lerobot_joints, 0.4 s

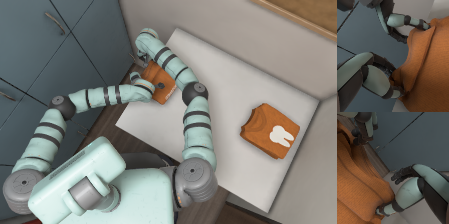R joints 72 23 -56 52 88 -89 4, 598 -115 4, -16 -46 -87, 47 74 -48, 63, tips 12 2 105, 18 77 105, 3 78 105. L joints 73 10 -74 81 71 -123 151, 491 -54 18, 0 0 -100, -90 -44 0, 34, tips 13 -16 104, 18 -63 105, 3 -63 105. Torso joints 235. Base. Camera 85 -157 1146, 23 -2 -97, -7 -100 0
{"right_j1.pos": 71.5, "right_j2.pos": 23.1, "right_j3.pos": -56.2, "right_j4.pos": 51.8, "right_j5.pos": 88.2, "right_j6.pos": -89.3, "right_j7.pos": 3.7, "right_grip.pos": 78, "right_thumb_x.pos": 12.3, "right_thumb_y.pos": 2.0, "right_thumb_z.pos": 105.1, "right_index_x.pos": 17.6, "right_index_y.pos": 77.5, "right_index_z.pos": 105.2, "right_middle_x.pos": 3.4, "right_middle_y.pos": 77.7, "right_middle_z.pos": 104.8, "left_j1.pos": 72.6, "left_j2.pos": 9.6, "left_j3.pos": -74.0, "left_j4.pos": 81.1, "left_j5.pos": 70.9, "left_j6.pos": -123.0, "left_j7.pos": 150.9, "left_grip.pos": 42, "left_thumb_x.pos": 12.6, "left_thumb_y.pos": -15.8, "left_thumb_z.pos": 104.4, "left_index_x.pos": 17.8, "left_index_y.pos": -62.6, "left_index_z.pos": 105.0, "left_middle_x.pos": 3.4, "left_middle_y.pos": -62.5, "left_middle_z.pos": 105.3, "t1.pos": 234.7, "forward.pos": 0.0, "left.pos": 0.0, "turn_left.pos": 0.0}

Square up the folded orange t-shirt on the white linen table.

{"right_j1.pos": 77.2, "right_j2.pos": 13.2, "right_j3.pos": -58.7, "right_j4.pos": 32.5, "right_j5.pos": 88.4, "right_j6.pos": -94.2, "right_j7.pos": 0.5, "right_grip.pos": 79, "right_thumb_x.pos": 12.3, "right_thumb_y.pos": 1.0, "right_thumb_z.pos": 104.2, "right_index_x.pos": 17.6, "right_index_y.pos": 77.1, "right_index_z.pos": 105.1, "right_middle_x.pos": 3.5, "right_middle_y.pos": 77.8, "right_middle_z.pos": 104.8, "left_j1.pos": 72.5, "left_j2.pos": 9.6, "left_j3.pos": -74.1, "left_j4.pos": 81.0, "left_j5.pos": 70.8, "left_j6.pos": -122.9, "left_j7.pos": 150.9, "left_grip.pos": 43, "left_thumb_x.pos": 13.2, "left_thumb_y.pos": -15.4, "left_thumb_z.pos": 105.3, "left_index_x.pos": 17.7, "left_index_y.pos": -62.7, "left_index_z.pos": 105.0, "left_middle_x.pos": 3.6, "left_middle_y.pos": -61.9, "left_middle_z.pos": 105.2, "t1.pos": 234.6, "forward.pos": 0.0, "left.pos": 0.0, "turn_left.pos": 0.0}
